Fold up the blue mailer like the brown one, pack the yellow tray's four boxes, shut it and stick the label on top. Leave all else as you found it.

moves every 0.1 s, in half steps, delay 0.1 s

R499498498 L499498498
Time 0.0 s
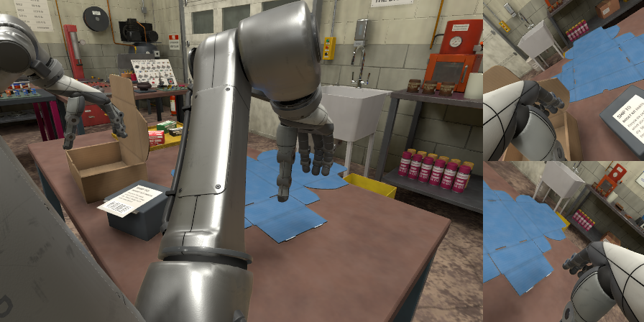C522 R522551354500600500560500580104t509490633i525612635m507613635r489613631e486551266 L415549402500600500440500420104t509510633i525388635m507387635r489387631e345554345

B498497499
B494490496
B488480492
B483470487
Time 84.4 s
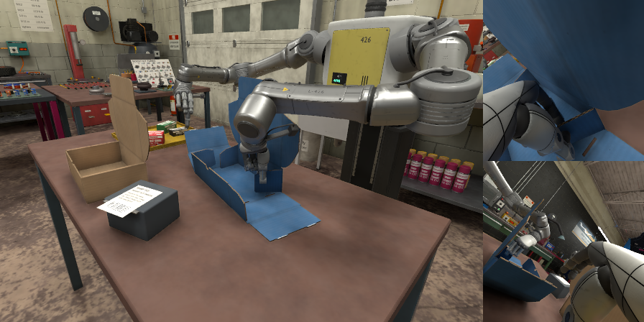C522 R450562505513574434514433428086t510498634i526601636m506599635r489544572e502531610 L513586422514599499513497401000t518457621i520444622m507452568r489454560e588521374

R510544492t502510500i500490500m500495500 Lt503473487
R510544492t501506500i500496500m500495500 Lt503473487
R511542490t501505500i500496500m500497500e503520488 Lt503473487
R512540485500502500500t501505500i500497500e501516490 Lt503473487
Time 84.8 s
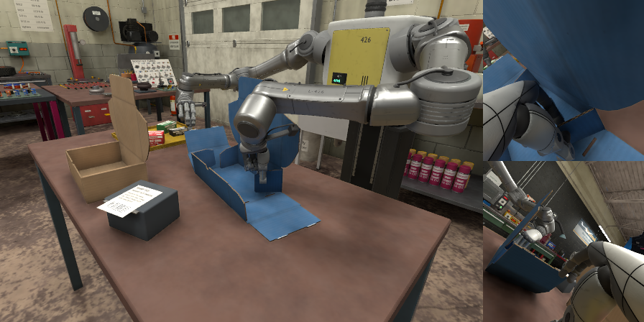C522 R452571504513574434514433427067t512509634i526591636m506591635r489544572e504536609 L513586422514599499513497401000t518457621i520444622m507452568r489454560e588521374

R514538479t500508500i500495500m500497500r500500499e501520486 Lt503473487
R514534479t500501500i500499500m500499500 Lt503473487
R511524482502500500500t500503500i500498500m500498500 Lt503473487
R509516488t500499500i500501500m500501500 Lt503473487
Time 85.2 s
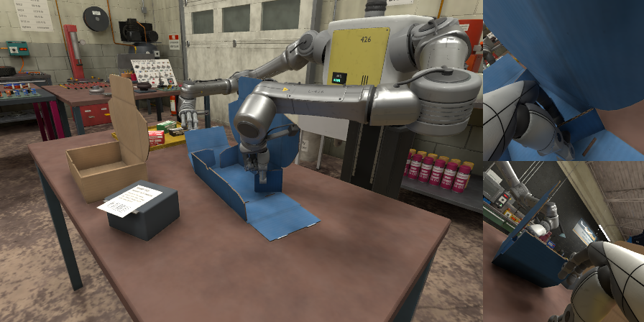C522 R454579500513574434514433427058t513514634i526588636m506588635r489544571e504540607 L513586422514599499513497401000t518457621i520444622m507452568r489454560e588521374

R506506493r500500501 Lt503473487
Rt500499500 Lt503473487
Lt503473487
Lt503473487
Lt503473487
Lt503473487
R499500496 Lt503473487
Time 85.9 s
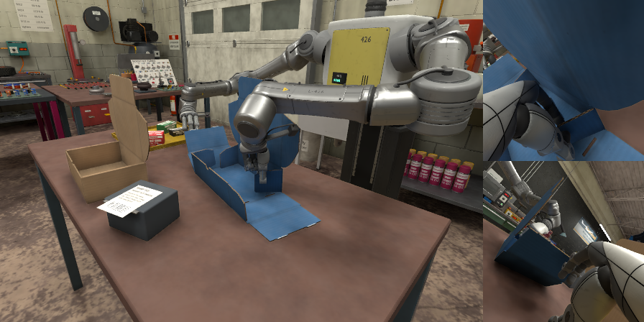C522 R455581499513575435514433427059t513513634i526588636m506589635r489544572e504541606 L513586422514599499513497401000t518457621i520444622m507452568r489454560e588521374

Lt503473487
Lt503473487
Lt503473487
Lt503473487
R503498495 Lt503473487
R517498475500496500500 Lt503473487
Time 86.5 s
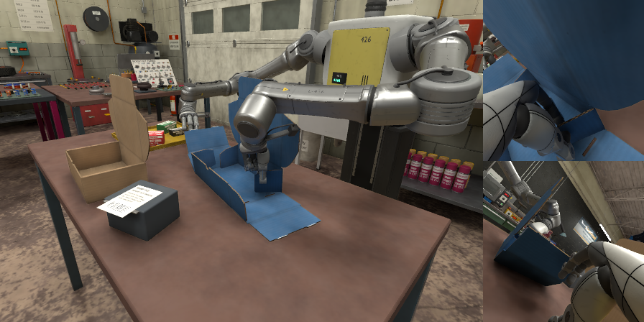C522 R455581498513575435514433427059t513513634i526588636m506589635r489544572e504541605 L513586422514599499513497401000t518457621i520444622m507452568r489454560e588521374

R531496452500492500500 Lt503473487
R541488434500486500500 Lt503473487
R545480427500480500500e472502456 Lt503473487
R548476425500476500500e468498447 Lt503473487
